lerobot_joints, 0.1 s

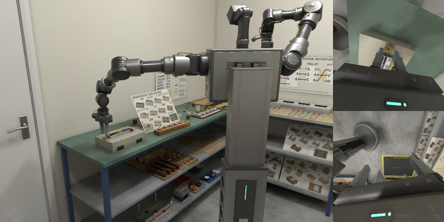R joints -30 146 61 116 -77 47 100, 418 -259 532, 0 0 -100, 90 -44 0, 110. L joints 83 100 -119 71 -55 12 30, 172 786 110, 0 0 -100, 57 82 0, 28. Torso joints 902. Base. Camera -1313 387 635, 97 1 -25, 1 -100 -1
{"right_j1.pos": -29.7, "right_j2.pos": 146.4, "right_j3.pos": 61.0, "right_j4.pos": 115.8, "right_j5.pos": -77.1, "right_j6.pos": 47.0, "right_j7.pos": 100.5, "right_grip.pos": 100, "left_j1.pos": 82.6, "left_j2.pos": 99.8, "left_j3.pos": -119.4, "left_j4.pos": 71.2, "left_j5.pos": -55.2, "left_j6.pos": 12.5, "left_j7.pos": 29.9, "left_grip.pos": 26, "t1.pos": 901.8, "forward.pos": 0.0, "left.pos": 0.0, "turn_left.pos": 0.0}

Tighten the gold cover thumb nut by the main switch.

{"right_j1.pos": -29.8, "right_j2.pos": 146.5, "right_j3.pos": 60.9, "right_j4.pos": 115.7, "right_j5.pos": -77.1, "right_j6.pos": 47.0, "right_j7.pos": 100.4, "right_grip.pos": 100, "left_j1.pos": 84.5, "left_j2.pos": 98.4, "left_j3.pos": -124.5, "left_j4.pos": 70.1, "left_j5.pos": -51.9, "left_j6.pos": 13.5, "left_j7.pos": 54.6, "left_grip.pos": 26, "t1.pos": 901.7, "forward.pos": 0.0, "left.pos": 0.0, "turn_left.pos": 0.0}
